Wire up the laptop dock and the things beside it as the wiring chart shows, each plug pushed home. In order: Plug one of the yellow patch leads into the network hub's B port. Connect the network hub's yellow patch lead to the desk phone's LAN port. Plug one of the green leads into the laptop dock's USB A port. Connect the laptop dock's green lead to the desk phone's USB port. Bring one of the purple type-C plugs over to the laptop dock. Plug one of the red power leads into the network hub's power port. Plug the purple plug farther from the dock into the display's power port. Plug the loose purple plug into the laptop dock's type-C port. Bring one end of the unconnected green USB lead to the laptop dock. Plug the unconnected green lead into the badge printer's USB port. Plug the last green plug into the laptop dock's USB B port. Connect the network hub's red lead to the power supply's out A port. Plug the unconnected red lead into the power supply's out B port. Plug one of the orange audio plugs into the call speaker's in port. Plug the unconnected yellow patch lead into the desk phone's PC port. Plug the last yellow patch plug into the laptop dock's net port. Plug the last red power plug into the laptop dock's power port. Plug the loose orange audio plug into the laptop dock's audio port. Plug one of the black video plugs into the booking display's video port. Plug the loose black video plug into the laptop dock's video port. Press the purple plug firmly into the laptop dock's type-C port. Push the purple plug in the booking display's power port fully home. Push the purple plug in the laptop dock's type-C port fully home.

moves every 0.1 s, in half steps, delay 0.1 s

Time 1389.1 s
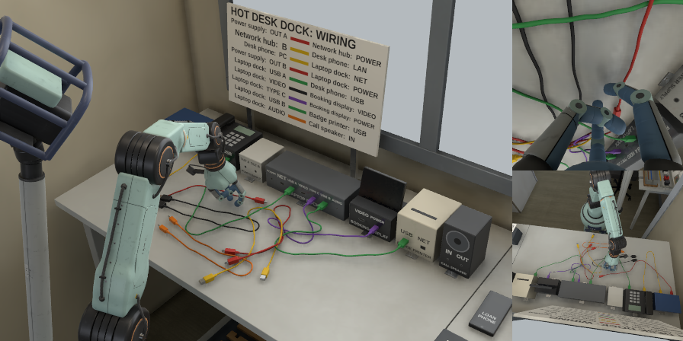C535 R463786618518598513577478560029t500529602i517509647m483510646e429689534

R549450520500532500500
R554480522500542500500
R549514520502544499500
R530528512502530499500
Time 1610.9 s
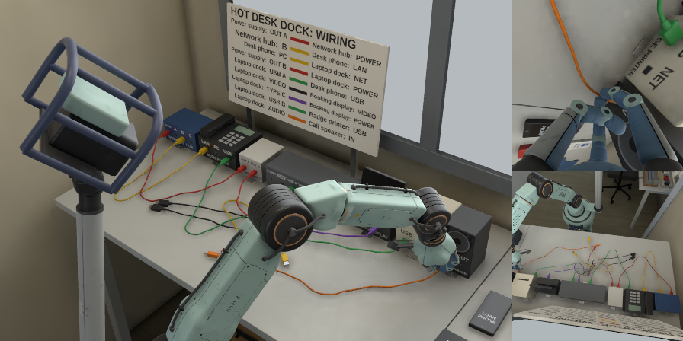C535 R590782535522594525561467572016t500529602i508503646m490503646e498698491

Ri498505502m501508503
Ri499505501m501508503
Rm500505502
Ri499503501
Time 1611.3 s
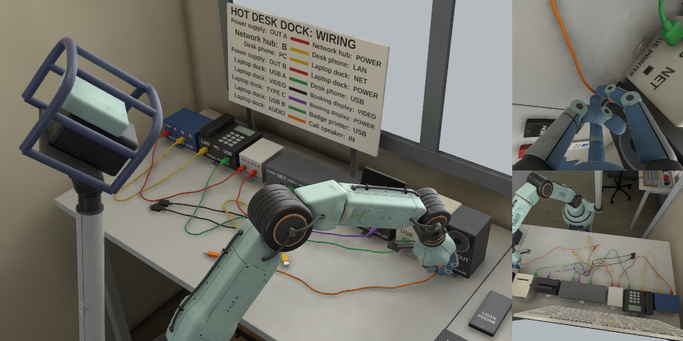C535 R589782535521594525561467572014t500528602i508501646m491502646e498698491

Ri503504501m497504501
Ri508507501m492506501
Rm493505500
Ri506504500m495503500
hold
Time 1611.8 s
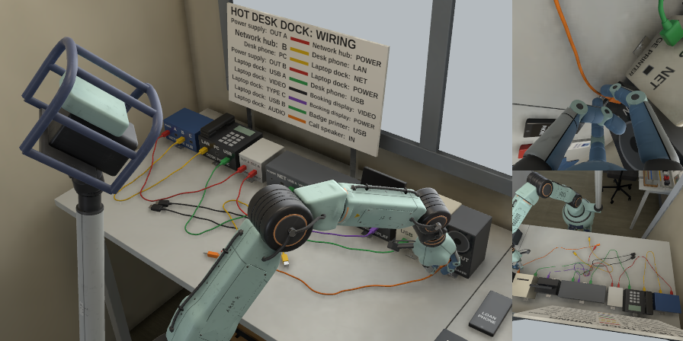C535 R590782535522594525561467572024t500529602i514508647m486508647e498698491

hold
hold
hold
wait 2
R494484494
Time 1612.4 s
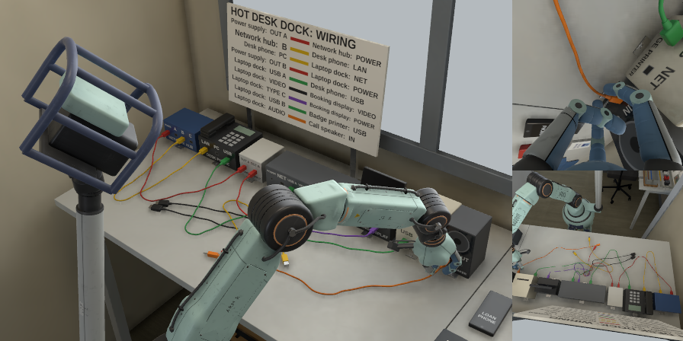C535 R590782535522594525561467572028t500529602i516509647m484509647e498698491

R486466487
R460452479500494500500
R433452476498484501500
R412458484498468501500
